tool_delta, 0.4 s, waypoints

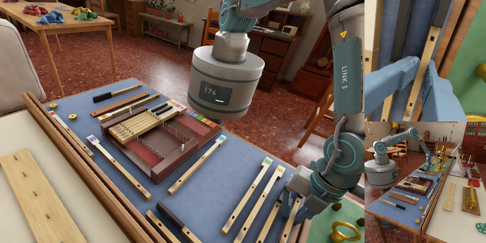R 344 463 232, 0 100 0, 75 0 -66, 11. Base. Camera 1196, 6 60 80, 100 -10 0

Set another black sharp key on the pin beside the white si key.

R499492459500500500489 B500500500
